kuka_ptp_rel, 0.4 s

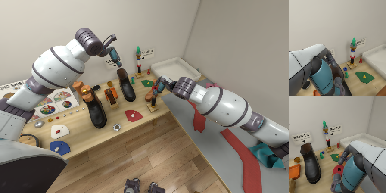R joints 64 42 -68 123 28 -60 94, 619 43 1001, 5 59 -81, 100 -5 2, 20, tips 24 30 134, 25 85 136, 8 56 79. L joints 52 55 -28 119 42 -81 77, 702 295 1113, 21 -37 -91, -87 -49 0, 20, tips 24 -30 133, 25 -87 135, 8 -54 93. Torso joints 531. Base. Camera 149 15 1501, 61 12 -78, 20 -98 0

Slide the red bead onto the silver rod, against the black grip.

R: PTP_REL {A1 -0.74, A2 -0.07, A3 -0.14, A4 -0.47, A5 -0.75, A6 0.65, A7 -0.09}
R: GRIP(4.5)
L: GRIP(20.4)
